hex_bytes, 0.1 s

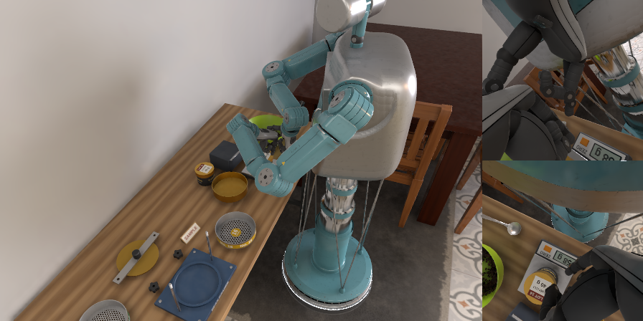R 87 838 1090, -58 46 67, 42 87 -24, 67, tips 14 -7 122, 15 105 124, 7 44 75. L 70 894 1078, 14 99 5, -82 14 -55, 0, tips 21 -44 80, 17 -47 124, 6 -44 75. Base. Camera 1076, -4 65 76, 100 6 0

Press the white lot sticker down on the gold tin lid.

80080080080080080042E8077F07FC8008008008008008007F780680A800800800FFF800800800800800800800800800800800800
